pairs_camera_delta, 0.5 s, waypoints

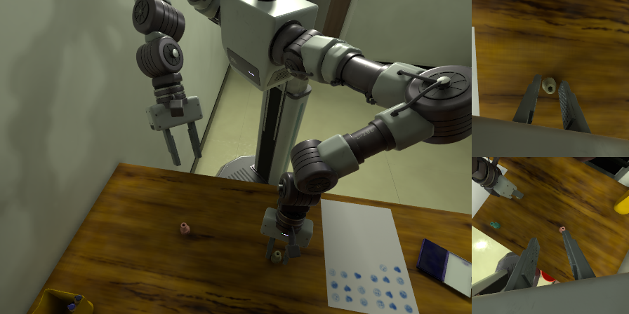R -111 9 575, 20 93 30, -82 33 -48, 42. L 104 261 635, -13 85 50, -94 -26 20, 32. Camera 671, 2 -65 -76

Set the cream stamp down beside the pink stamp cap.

R: position x=+0 y=+0 z=+0 | L: position x=+1 y=+0 z=+1 grip=-32
